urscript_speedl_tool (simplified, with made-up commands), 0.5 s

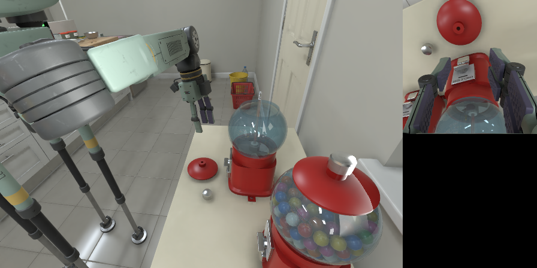R -15 329 540, 16 98 -9, 48 0 88, 50. Base. Camera 520, -4 57 82, 100 6 0

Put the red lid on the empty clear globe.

speedl(in_tool([0.047, -0.043, 0.161, 0.02, -0.15, 0.13]), a=5)
rq_move(148)
set_base([0.000, 0.000, 0.000])
